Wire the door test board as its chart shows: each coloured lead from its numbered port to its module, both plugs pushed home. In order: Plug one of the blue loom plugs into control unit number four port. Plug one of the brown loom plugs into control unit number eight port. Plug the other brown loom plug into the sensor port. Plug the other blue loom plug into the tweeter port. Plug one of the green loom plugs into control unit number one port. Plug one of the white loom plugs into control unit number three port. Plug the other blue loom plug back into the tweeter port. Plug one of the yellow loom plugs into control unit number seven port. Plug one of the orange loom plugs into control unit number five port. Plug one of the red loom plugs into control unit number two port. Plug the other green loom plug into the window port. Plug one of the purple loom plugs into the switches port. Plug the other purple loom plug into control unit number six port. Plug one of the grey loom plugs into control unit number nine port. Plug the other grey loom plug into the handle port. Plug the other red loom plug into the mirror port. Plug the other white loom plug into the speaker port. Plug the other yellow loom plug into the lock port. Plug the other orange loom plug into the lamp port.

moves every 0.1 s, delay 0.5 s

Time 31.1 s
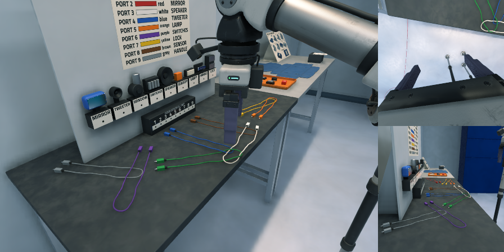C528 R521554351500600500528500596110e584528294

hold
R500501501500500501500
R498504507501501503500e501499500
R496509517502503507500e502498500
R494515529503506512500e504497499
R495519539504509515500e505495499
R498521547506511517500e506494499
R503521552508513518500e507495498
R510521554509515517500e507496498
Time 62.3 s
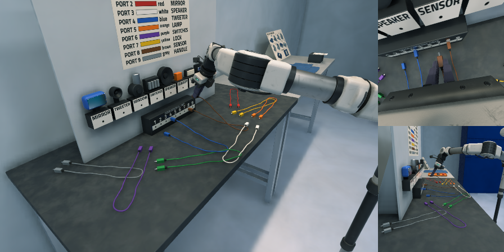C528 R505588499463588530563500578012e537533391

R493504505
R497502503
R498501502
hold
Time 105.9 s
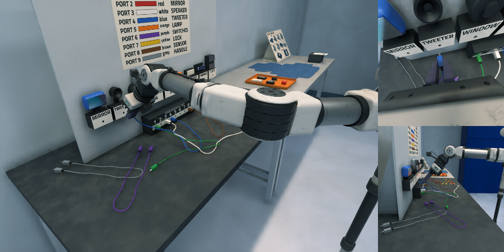C528 R442585438448574541562501578012e536545348

R495501510e498497512
R494501511
R493501507
R494500505
R495500504
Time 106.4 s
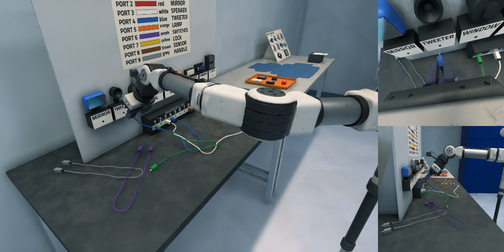C528 R442585438448574541562500578012e536545349

R496500504
R496500503
R497500502501500500500
hold
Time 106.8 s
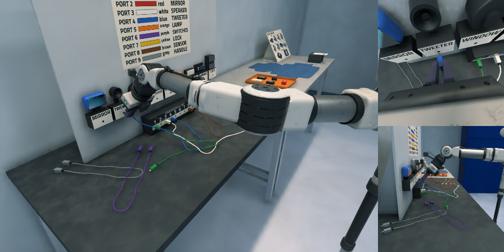C528 R439586442448575541563500578012e535545354

hold
R496500504
R493500506
R492500507
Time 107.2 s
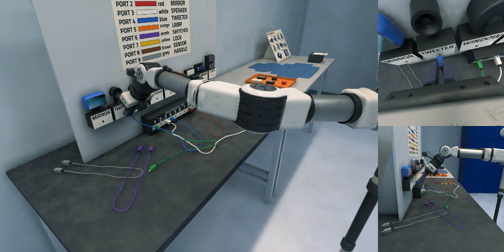C528 R438586443448575541563500578012e535545356

R492500506
R493500506
hold
hold
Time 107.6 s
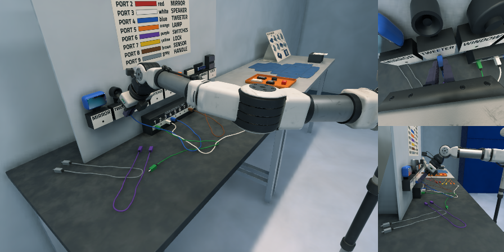C528 R438586443449575541563500578012e534546357

R497500502
R500500499
R501500499
R501499499
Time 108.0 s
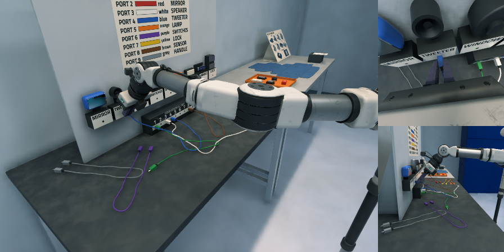C528 R437586444449576541563500578012e534546359

R501499500500500500500
hold
R501499499500500500515
hold
hold
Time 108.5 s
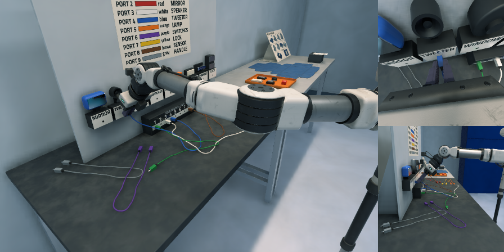C528 R437586444448574542562500578012e534546357

hold
R501499500
R503490498
R508480494e503486490
R516472486e506481478
